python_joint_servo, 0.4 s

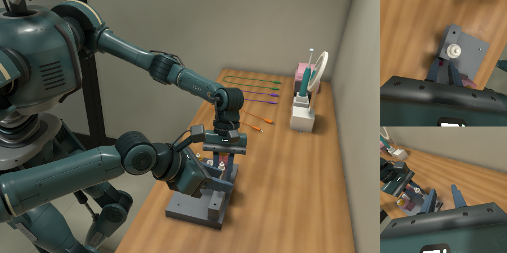R joints 68 62 -68 105 -107 38 8, 585 -217 208, 68 48 -56, 58 -82 1, 37. L joints 69 0 -64 51 -110 81 -42, 575 -59 83, 3 -34 -94, -100 -7 -1, 23. Torso joints 365. Base. Camera 625 -741 662, -17 83 -53, 98 21 2
right.servo_j([1.180, 1.084, -1.195, 1.827, -1.861, 0.666, 0.139])
right.gripper.move(0.037)
left.servo_j([1.211, -0.005, -1.112, 0.884, -1.914, 1.407, -0.734])
left.gripper.move(0.023)
torso.move(0.365)
base.move(0.000, 0.000, 0.000)

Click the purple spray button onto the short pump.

left.servo_j([1.168, -0.028, -1.128, 0.786, -1.916, 1.330, -0.811])
